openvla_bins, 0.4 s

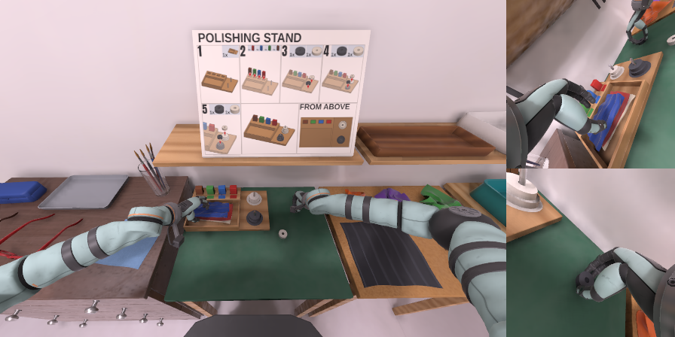R 186 165 732, -9 72 69, -1 -69 72, 25, tips 13 20 104, 18 58 105, 3 58 105. L -180 156 591, 13 54 83, -48 77 -43, 36, tips 13 -15 105, 18 -63 105, 3 -64 105. Base. Head 0 37. Camera 641, 0 -72 -70

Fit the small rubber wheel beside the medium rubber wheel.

126 122 122 128 128 128 31 128 128 128 128 128 128 128 128 128 128 128 128 128 128 128 114 128 128 128 128 128 128 128 128 128 128 128 128 128 128
